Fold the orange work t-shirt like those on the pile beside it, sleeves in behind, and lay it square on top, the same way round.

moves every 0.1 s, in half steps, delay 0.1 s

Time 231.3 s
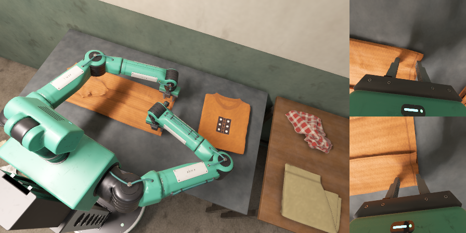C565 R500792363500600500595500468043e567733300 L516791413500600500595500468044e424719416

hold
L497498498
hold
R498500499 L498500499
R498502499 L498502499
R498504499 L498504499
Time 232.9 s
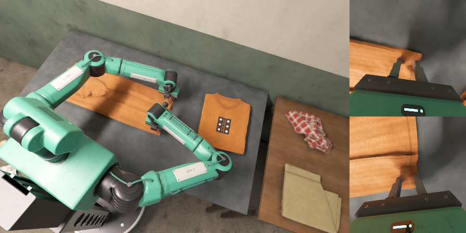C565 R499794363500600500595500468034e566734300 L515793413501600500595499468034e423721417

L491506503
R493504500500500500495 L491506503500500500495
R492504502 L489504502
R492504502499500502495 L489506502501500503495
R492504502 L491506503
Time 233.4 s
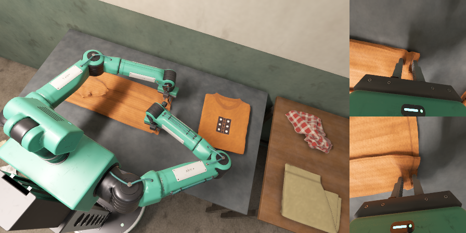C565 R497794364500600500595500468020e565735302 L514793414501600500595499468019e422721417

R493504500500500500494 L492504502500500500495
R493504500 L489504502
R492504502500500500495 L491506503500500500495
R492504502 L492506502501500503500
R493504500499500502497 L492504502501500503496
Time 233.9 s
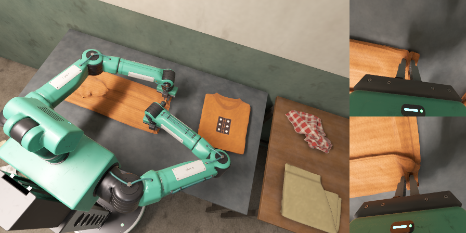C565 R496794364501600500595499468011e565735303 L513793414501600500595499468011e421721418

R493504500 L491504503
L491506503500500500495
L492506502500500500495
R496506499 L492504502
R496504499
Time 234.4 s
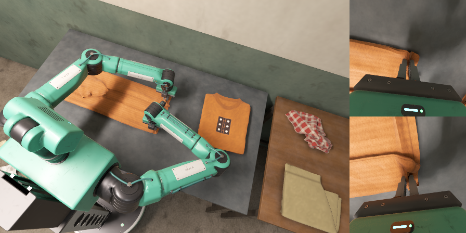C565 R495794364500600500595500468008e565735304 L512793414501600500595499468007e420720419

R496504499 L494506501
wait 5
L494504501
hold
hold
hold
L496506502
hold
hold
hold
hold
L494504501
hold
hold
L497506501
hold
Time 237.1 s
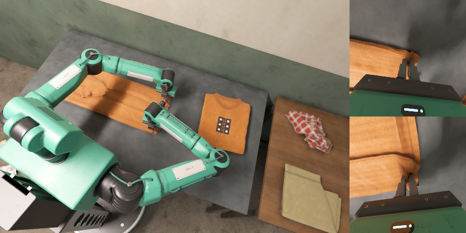C565 R495794364500600500595500468008e565735304 L512793414501600500595499468007e420720419

hold
hold
hold
L494504501
hold
hold
L497506501
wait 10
L494504501
hold
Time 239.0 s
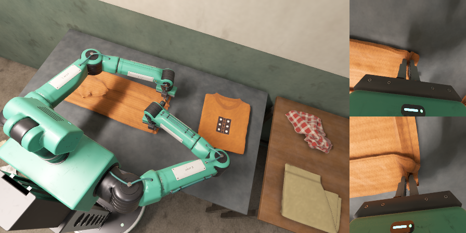C565 R495794364500600500595500468008e565735304 L512793414501600500595499468007e420720419

L497506501
hold
hold
R498506499
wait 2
R492496502 L491496503
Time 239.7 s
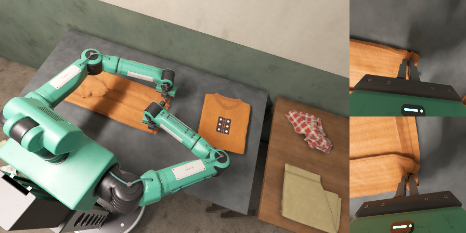C565 R495794364500600500595500468008e565735304 L512793414501600500595499468007e420720419

R486486503 L485486504
R481476504 L479474505
R477466506 L477464506
R471458507 L472458510501498503500
R466452508 L467452509
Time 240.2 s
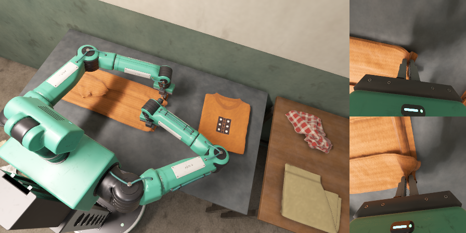C565 R490787366500600500595500468008e563734309 L507786416500600500595500468007e415716422

R461446512 L461446512
R455442513 L455442513
R451438513 L451440515
R448440513 L449440514
R448440516e469470556 L448440516
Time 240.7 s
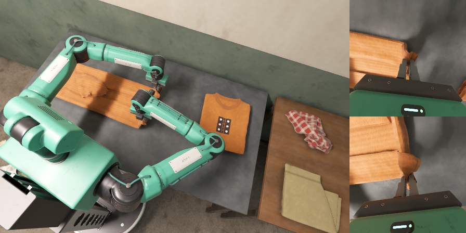C565 R478771370500600500595500468008e557728323 L495770420500600500595500469007e403707428

R447442515e470460555 L448440516
R446442516e468440555 L446442516
R443444517e467436553 L444444518
R443444517 L443446517
R443444517 L443444517
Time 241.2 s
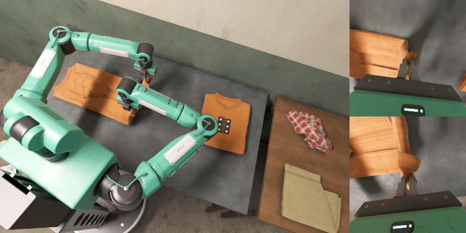C565 R464756375500600500595499468008e547714338 L480755425500600500595500468007e388700432

R441446516e455458545 L443446517
R441448516501500503500e457438539 L443448517e476486503
R438450516e454440536 L440450518e446480502
R438452516 L437454518
R436458517 L436458520
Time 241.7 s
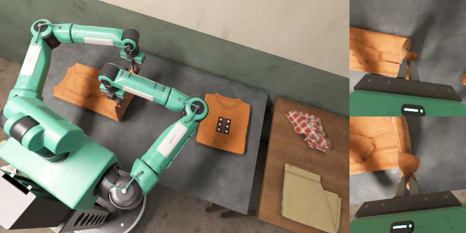C565 R448742380500600500595500468008e534700350 L464741431500600500595500468007e372693433

R434466519 L434464519
R433472520 L433472520
R433478520 L433476520
R438488516 L437486518
R445496514 L447496515
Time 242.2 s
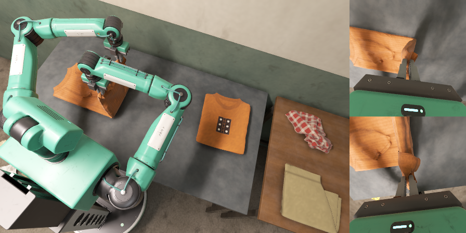C565 R429735387500600500595500468008e517695359 L446734437500600500595500468007e354692432

R456506512 L458506513
R464512510 L464512510
R471514507 L471514507
R478512504 L478512504
R488506499
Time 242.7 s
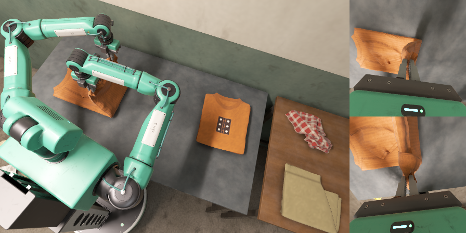C565 R420739390500600500595500468008e507696363 L436738440500600500595500468007e345695430

L497500498
R502498497
hold
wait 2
L502498497
R503498495 L505498496
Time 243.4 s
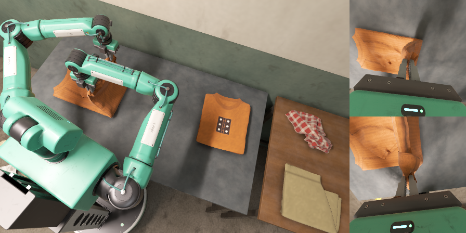C565 R419739390500600500595500468008e507696363 L435738440500600500595500468007e345695430

hold
hold
hold
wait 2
L502498497
R503498495 L505498496 B500501500
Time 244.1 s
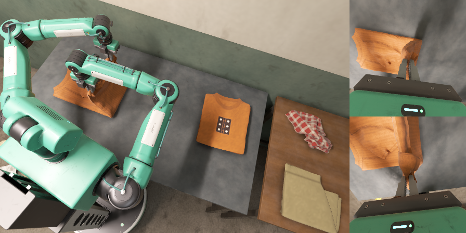C565 R420739390500600500595500468008e507696363 L436738440500600500595500468007e345695430

R505498496 L507498497 B499502501
R508498496 L508498496 B499503501
R509498497 L509498494 B498504501
R512498496500502500500 L513496494 B498504501
R513498494 L516496494500502500500e515494503 B498505502
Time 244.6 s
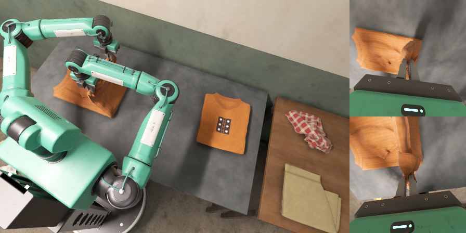C565 R420739390500600500595500468008e507696363 L436738440500600500595500469007e345695431

R519498493 L519498493 B498506502
R521500495 L521498495 B497507502
R521500495 L522498496 B497508502
R522498493500502500500 L525496495 B496509503
R526496493 L528498495501502498500 B496509503
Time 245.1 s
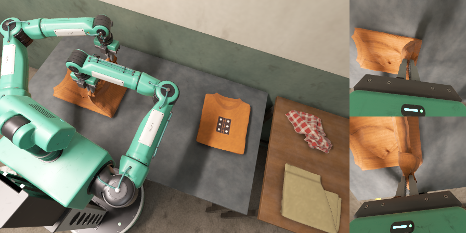C565 R420739390499600500595500468008e507697362 L436738440499600500595501469007e345694432

R526498493 L530498491 B496510503
R529498493 L531496490500502500500 B496511503
R531498494500502500500 L532498492 B495511503
R532498492 L533498493 B495512504
R533498491501502498500 L537498491500502500500 B495513504
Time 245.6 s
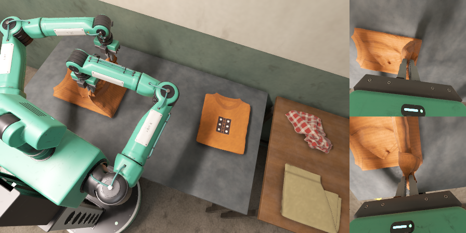C565 R420739390499600500595501468008e507698361 L437738440500600500595500469007e345693433

R534498492 L538498490 B495513504
R536498493500502500500 L539498492501502498500 B494513504
R537498491e531500482 L540498491 B494514504
R538498490500502500500e535500480 L541498489500502500500 B494515504
R538498490e536500478 L541498489 B494515505
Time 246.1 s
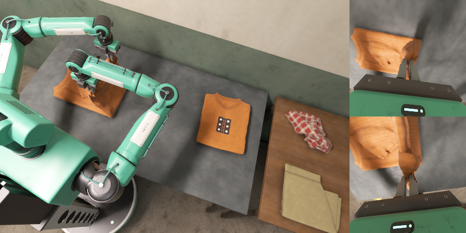C565 R420739389500600500595500468008e507698359 L437738440500600500595500468007e345693434

R541498493498502499500e536504478 L543498490500502500500 B494515505
R541498493 L543498490 B494515504
R540498491500502500500 L544498491503502499500 B493515504
R541498489 L546498490 B493515505
R541498489500502500500 L544496488500502500500e549492495 B493516505
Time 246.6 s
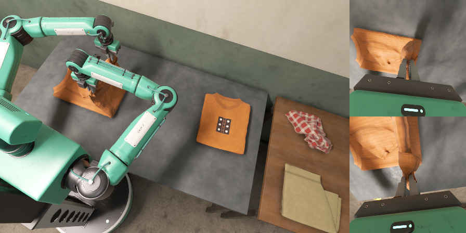C565 R420739389500600500595500468008e506698356 L437738440500600500595500468007e345693433

R542498492500504500500 L544496491500502500500 B494516505
R541498493 L544498491501502498500 B494516505
R542500492500502500500 L546500490501504498500 B493516505
R540500491 L544498488 B493516505
R540498491501502498500 L543496490 B494515505
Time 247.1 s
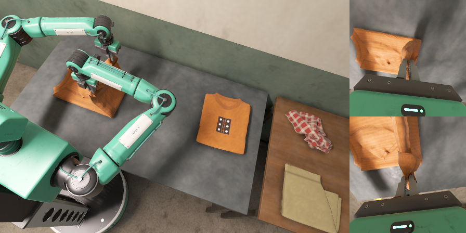C565 R421739389500600500595500468008e504700353 L437738439500600500595500468007e345691432

R540498491 L543498490500502500500 B494515504
R539498492500502500500 L543500490 B494515504
R539498492 L540498491 B494515505
R536498493500502500500 L539496492501502498500 B494515505
R534498492 L537498491 B494514504
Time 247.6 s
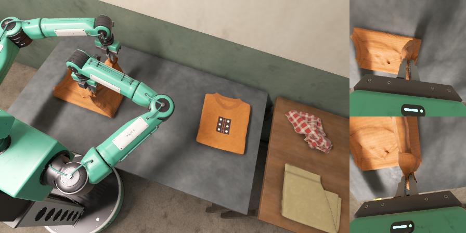C565 R421739389500600500595500468008e502701348 L438738439500600500595500468007e345691429

R533498493500502500500 L537498491500502500500 B494513504
R533498493 L537498491500502500500 B494513504
R533498493500502500500 L534498492 B495513504
R529498493 L531498494501502498500 B495512504
R528498495498502499500 L531498494 B495511503
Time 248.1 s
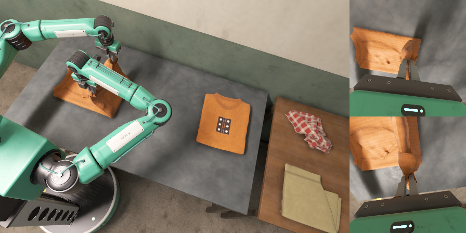C565 R421739389499600500595501468008e500702343 L438738439500600500595500468007e346692426

R526498493 L529498493502502501500 B495511503
R526498493501502498500 L526496493 B496511503
R521498495 L523496494 B496510503
R519498496500502500500 L521498495501502498500 B497508503
R518498495 L521498495 B497507502
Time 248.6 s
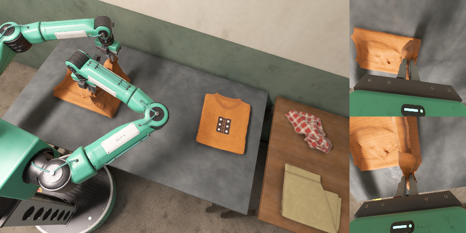C565 R421739389500600500595500467008e497703340 L438738439500600500595501468007e347691422

R518498495 L519498496 B497507502
R515500496 L515498496 B497507502
R509498497 L511498495 B498506502
R507498497 L509498497 B498505501
R508498498500502500500 L508498498500502500500 B498503501
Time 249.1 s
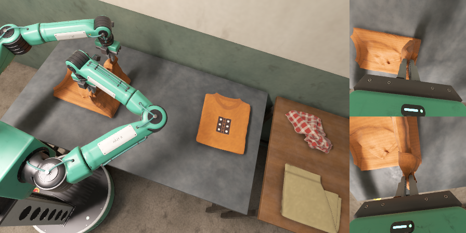C565 R421739389500600500595500468008e495703338 L438738439500600501595500468007e347692420

R507498497e506494492 L505498496 B499502501
R503498495e504494493 L503498495 B500502501
R499498497
L497498501
hold
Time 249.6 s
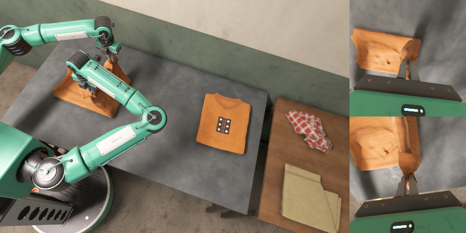C565 R421739389500600500594500467008e495702337 L438738439500600500595501468007e347692419

hold
hold
hold
R489502502 L489502502
R482508505 L482508505
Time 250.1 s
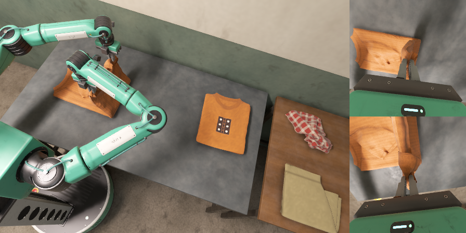C565 R421739389500600500594500467008e495702338 L438738439500600501595501468007e347692419

R474514509 L474512507
R471516512 L469516510
R465522513 L462522513
R459526514500498500500 L459526514
R454530518 L454530515498500499500
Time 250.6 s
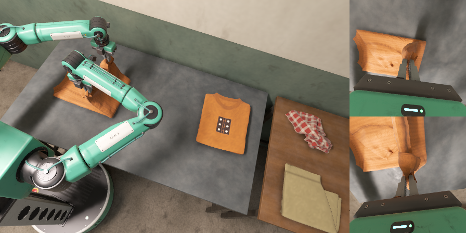C565 R413745393500600500595500468008e490705345 L429744443500600501595500468007e338695424

R453532519 L451532515
R452536518 L450536517
R453538516 L453538516
R456540516 L454538515
R454542515 L454540515
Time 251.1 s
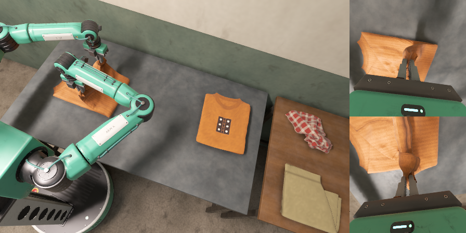C565 R400755398500600500595500468008e481711354 L417754448500600500595500468007e325700430

R456540516 L456542516
R456542516 L456542516
R457540514 L457540514
R457540514e463520526 L455540513
R456542516e461518527 L454540515
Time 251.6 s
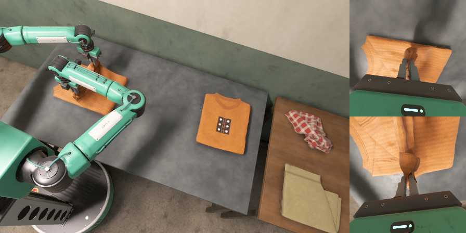C565 R388767403500600499595500468008e471717362 L405766452500600500595500468007e314706432

R454540515 L454540515
R455540513 L457540514
R457540514 L457540514
R461538512 L461538512
R467536509 L466536508
